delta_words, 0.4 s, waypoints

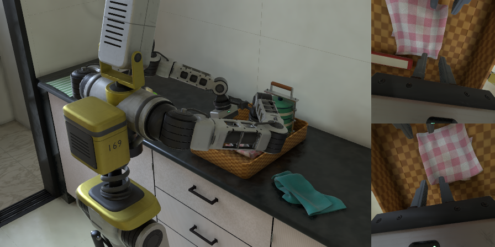R 223 897 1438, -17 97 17, 71 0 71, 26. L 149 898 1510, 17 97 -17, -70 0 -71, 26. Base. Camera 962, -1 48 87, 100 2 0

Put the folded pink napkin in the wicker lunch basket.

R left 6 up 145 near 6 tipaway 0 L left 6 up 145 near 6 tipaway 0 B500500500
